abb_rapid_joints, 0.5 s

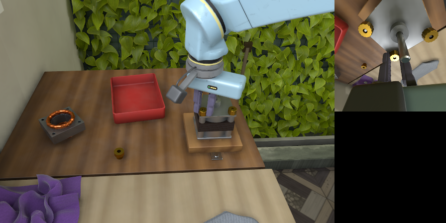R joints -3 34 -44 95 6 73 48, 520 -234 106, 0 0 -100, -89 46 0, 15. Torso joints 365. Camera 618 214 463, -5 -77 -63, -100 6 1
MoveAbsJ [-2.6,33.7,-44.1,94.9,5.6,72.9,47.9], vmax, fine, tool0;
g_MoveTo 15.5;
Set_torso [365.0];

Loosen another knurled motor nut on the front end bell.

MoveAbsJ [8.5,28.5,-24.6,96.1,-5.4,68.5,-7.0], vmax, fine, tool0;
g_MoveTo 0.0;
